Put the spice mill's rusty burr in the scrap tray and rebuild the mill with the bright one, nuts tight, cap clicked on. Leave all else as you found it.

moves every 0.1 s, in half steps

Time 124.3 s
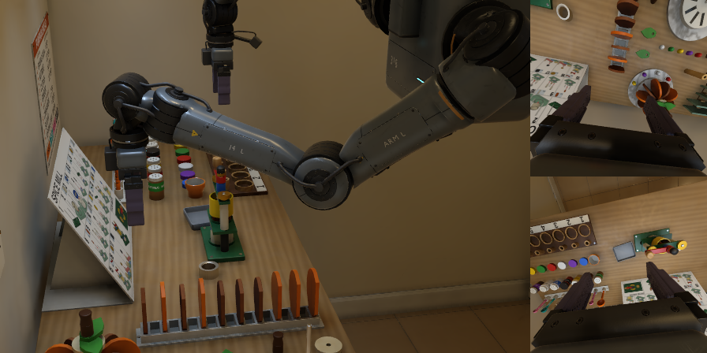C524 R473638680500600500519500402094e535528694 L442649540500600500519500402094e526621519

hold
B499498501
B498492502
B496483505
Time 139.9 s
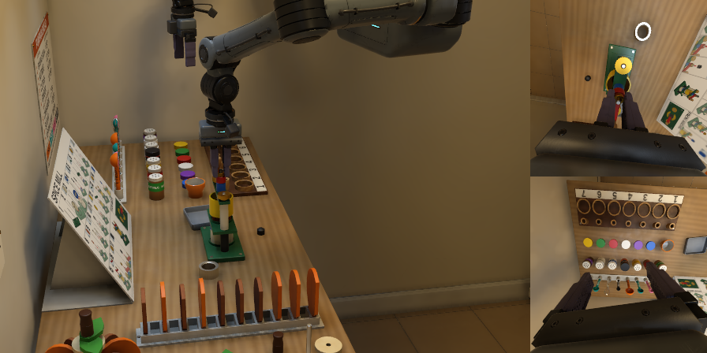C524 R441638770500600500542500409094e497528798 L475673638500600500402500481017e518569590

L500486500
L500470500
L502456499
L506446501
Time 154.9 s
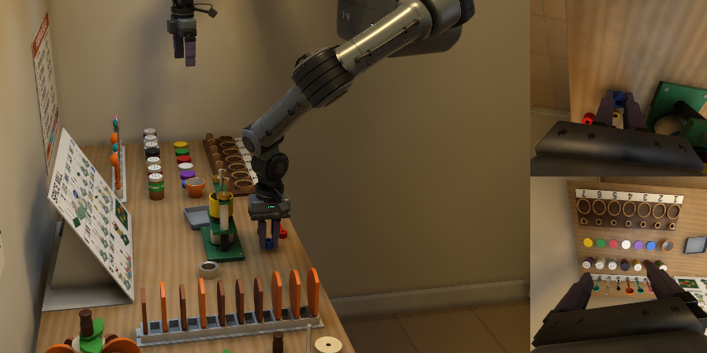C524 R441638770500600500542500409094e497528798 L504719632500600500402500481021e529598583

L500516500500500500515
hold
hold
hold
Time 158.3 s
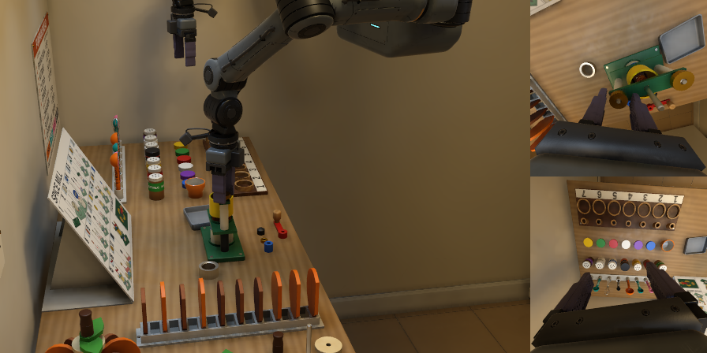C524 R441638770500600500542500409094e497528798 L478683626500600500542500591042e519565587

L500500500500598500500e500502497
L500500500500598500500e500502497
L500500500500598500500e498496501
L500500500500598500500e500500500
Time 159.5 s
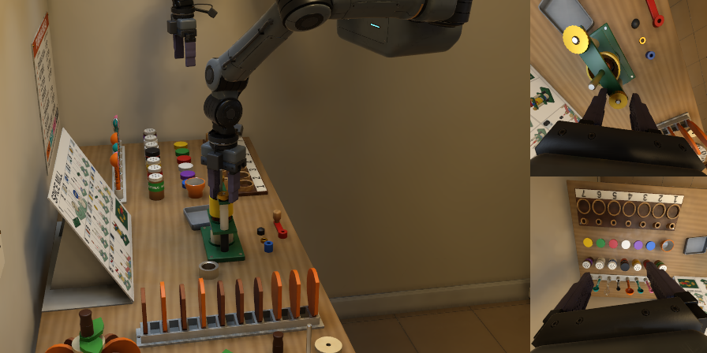C524 R441638769500600500542500409094e497528798 L478683626500600500586500450042e518562590

L500500500500500500460
L500500500500500500460
hold
hold
L500500500500500500469
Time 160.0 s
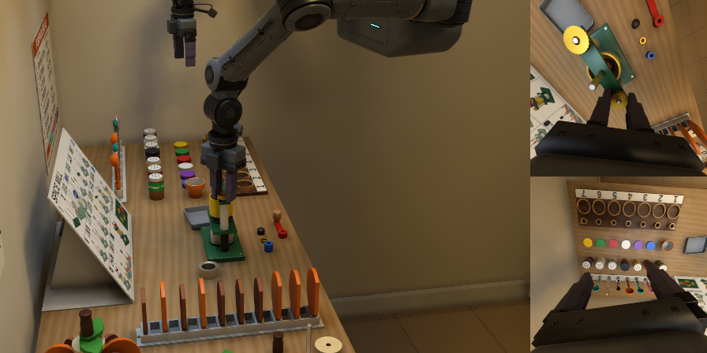C524 R441638770500600500542500409094e497528798 L478683626500600500586500450029e518562590

hold
hold
L500500500500454500500
L500500500500406500500
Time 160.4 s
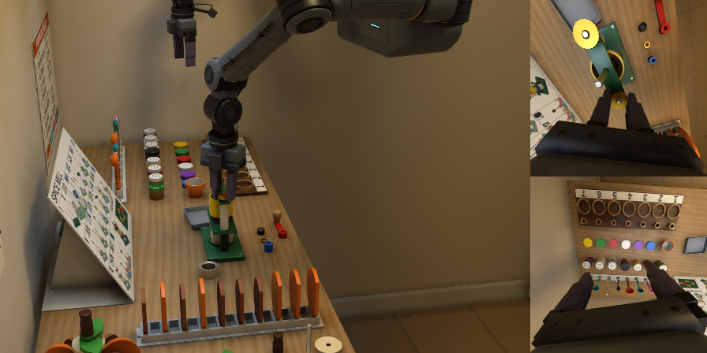C524 R441638770500600500542500409094e497528798 L478683626500600500596500472028e519563589

L500500500500392500500
L500500500500392500500
L500500500500392500500
L500500500500392500500
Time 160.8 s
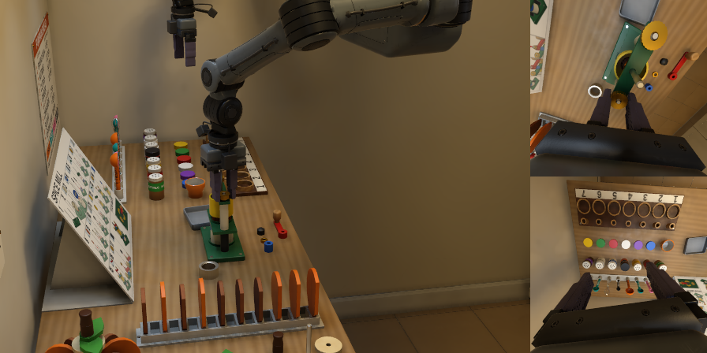C524 R441638770500600500542500409094e497528798 L478683626500600500585500552028e521570584

L500500500501392502500
L500500500501392502500
L500500500500390500500
L500500500500390500500
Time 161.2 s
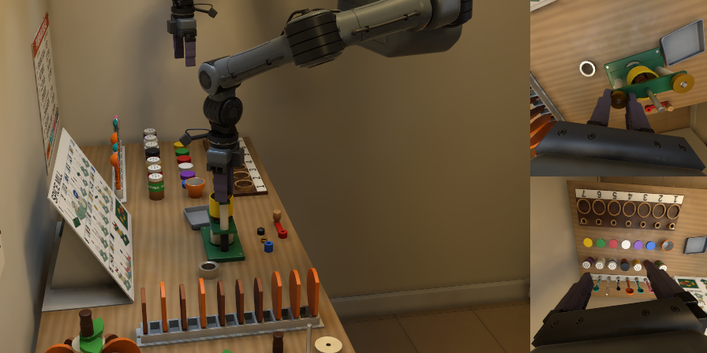C524 R441638770500600500542500409094e497528798 L478683626500600500518500598028e524578581

L500500500500392500500e509524493
L500500500500392500500
L500500500500392500500
L500500500501392502500
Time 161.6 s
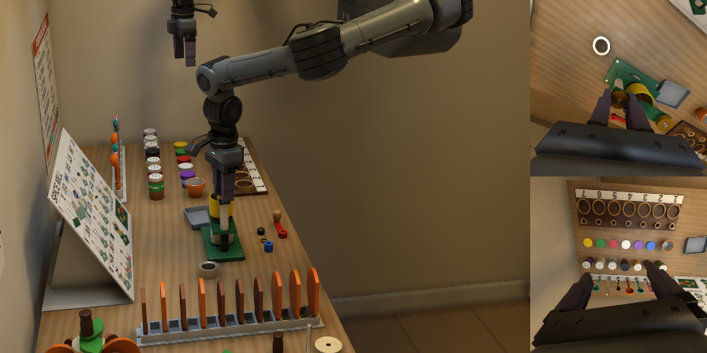C524 R441638770500600500542500409094e498528798 L478683626500600499440500580028e526584580

L500500500501390502500e509520495
L500500500501390502500e503504498
L500500500501392502500e502504499
L500500500501392502500e502498496
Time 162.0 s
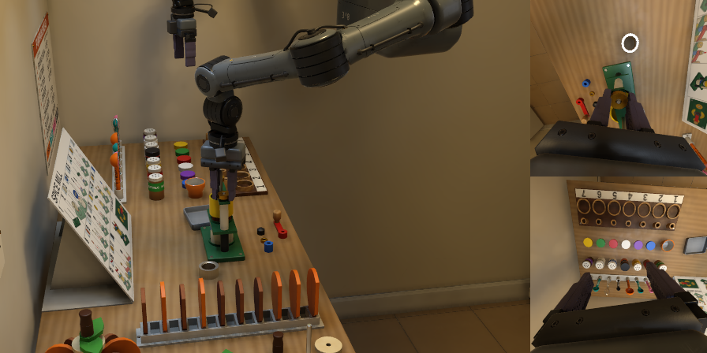C524 R441638770500600500542500409094e498528798 L478683626500600500400500509028e527587580

L500500500501392502500e500494497
L500500500500392500500e502500499
L500500500500392500500e502500499
L500500500500390500500e502502499
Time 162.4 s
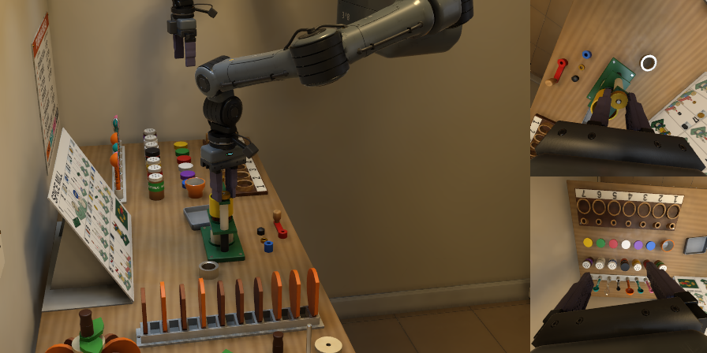C524 R441638770500600500542500409094e498528798 L478683626500600500426500433028e527586580

L500500500500390500500e502500499
L500500500500390500500e502500499
L500500500500392500500e500496500
L500500500501400502510e500502500
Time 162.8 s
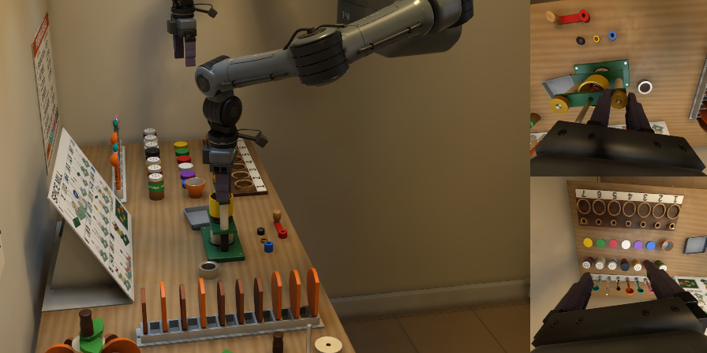C524 R441638770500600500542500409094e498528798 L478683626500600500500500400028e527586580

L500500500501438502500
L500500500500478500500
hold
hold
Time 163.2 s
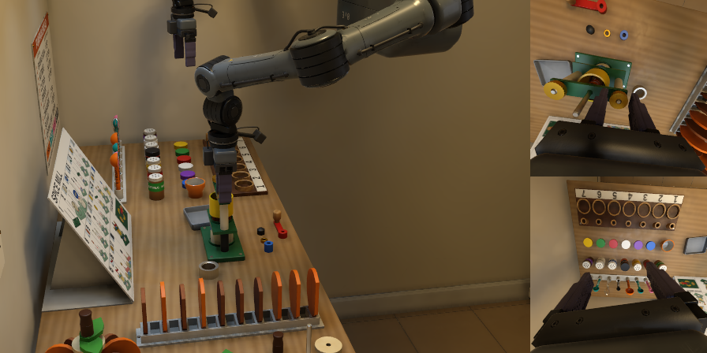C524 R441638770500600500542500409094e497528798 L478683626500600499518499402038e527587580

hold
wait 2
L500500500500546500500
L500500500500592500500
L500498500500608500500e488470504
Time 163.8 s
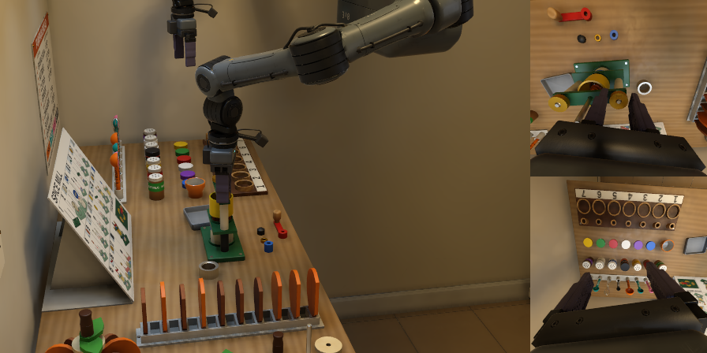C524 R441638770500600500542500409094e497528798 L478683626500600500484500401038e526585580

L500500500500608500500
L500500500500608500500e488468507
L502500499500608500500
L500498500500610500500
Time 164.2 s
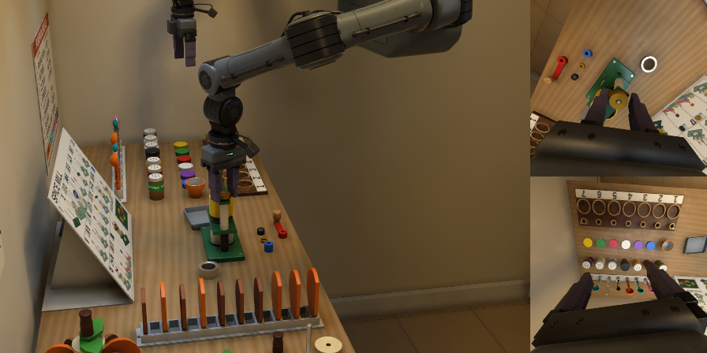C524 R441638770500600500542500409094e498528798 L478683626499600500416500446038e524578581

L500500500500608500500e487466513
L500500500500608500500
L500500500500608500500
L500500500500608500500
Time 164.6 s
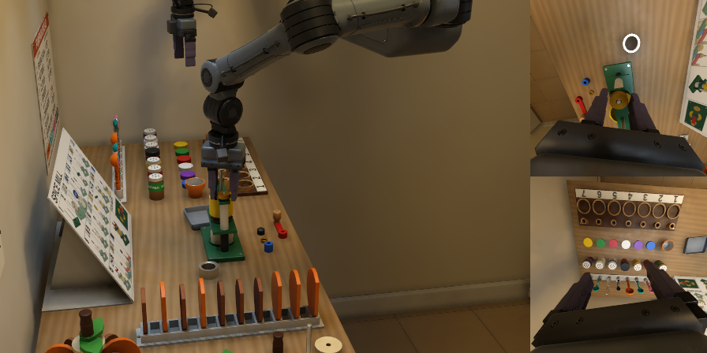C524 R441638770500600500542500409094e497528798 L478683626500600500403500526038e522571584

L500500500498608501500e486466518
L500498500498608501500
L500498500500608500500e494480512
L499500498500608500500e498494501
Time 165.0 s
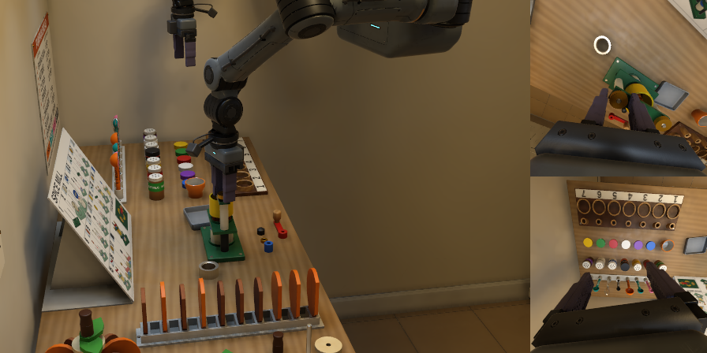C524 R441638770500600500542500409094e498528798 L477682626500600500454500589038e519565587

Re500500500 L502500499500608500500e500502500
L500500500500608500500e500500500
L500500500500608500500e500502497
L500500500500610500500e499500498
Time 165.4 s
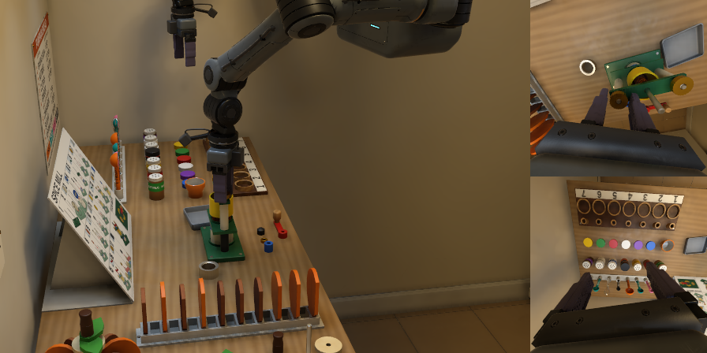C524 R441638770500600500542500409094e498528798 L478682626500600500535500594038e520565587

L500500500500610500500e498496501
L498500501498608501500e498500501
L503500500498608501500e502504499
L500500500500608500500e499498498
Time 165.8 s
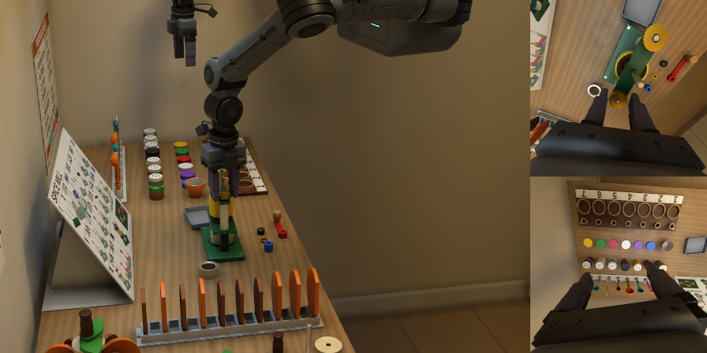C524 R441638770500600500542500409094e497527798 L478682626499600500593501537038e519565587

L500502500499608498500e497500502
L500500500500608500500
L500500500500600500500
L499498498500564500500
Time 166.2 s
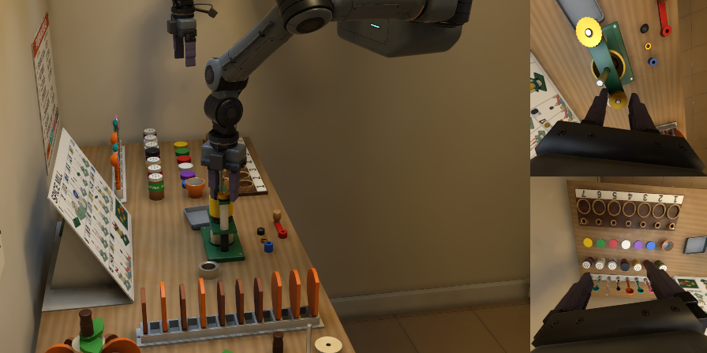C524 R441638769500600500542500409094e497528798 L478683626499600500591500459038e518562589

hold
L500500500
L498500501500500500462
hold
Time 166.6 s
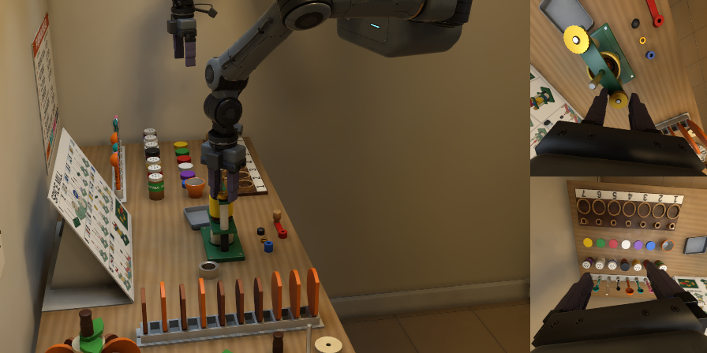C524 R441638770500600500542500409094e497528798 L478682626500600500586500450038e518561590

L500500500
hold
hold
hold
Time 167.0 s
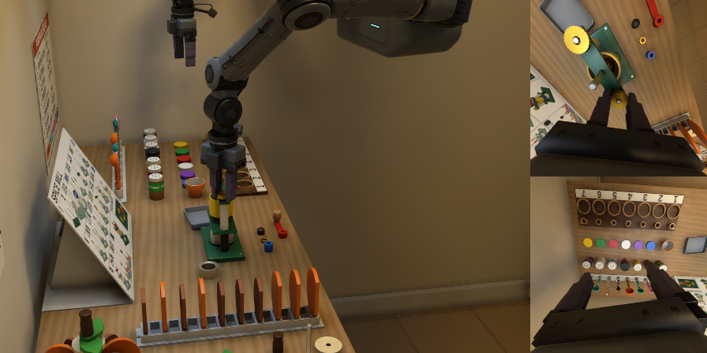C524 R441638770500600500542500409094e497528798 L477682626500600500586500450029e518561590

hold
hold
L500500500500454500500
L500500500500406500500
L500500500500392500500
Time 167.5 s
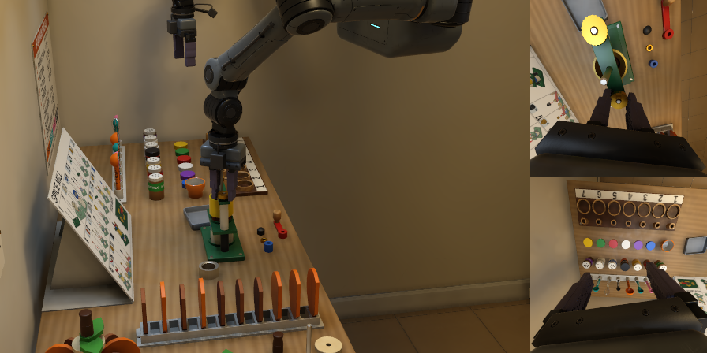C524 R441638769500600500542500409094e497528798 L478682626500600500598500483029e519564588

L500500500500392500500
L500500500500392500500
L500500500501392502500
L500500500501392502500
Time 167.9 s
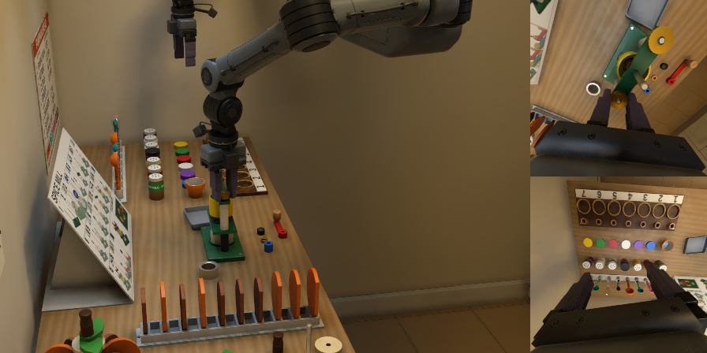C524 R441638770500600500542500409094e497528798 L478682626500600500579500561029e522572583

L500500500500390500500
L500500500500390500500
L500500500500392500500
L500500500501392502500
